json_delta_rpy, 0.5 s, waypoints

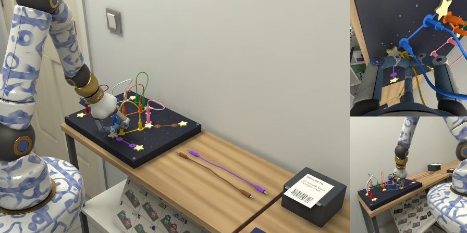R 454 114 54, 46 -11 -88, 84 -27 47, 2, tips 0 -6 129, 8 5 132, -10 5 132. Base. Camera -247 -901 788, 59 63 -50, 72 -69 -2

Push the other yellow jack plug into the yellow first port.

{"arm": {"position": {"x": 0.9, "y": -1.1, "z": 2.4}, "rotation": {"roll": 0.0, "pitch": 0.5, "yaw": -0.1}, "grip": 0.00, "thumb": {"thumb_x": 0.0, "thumb_y": 3.3, "thumb_z": -1.6}, "index": {"index_x": -13.6, "index_y": -9.0, "index_z": -9.0}, "middle": {"middle_x": 12.3, "middle_y": -7.3, "middle_z": -7.2}}, "base": {"forward": 0.1, "left": 0.1, "turn_left": 0.0}}
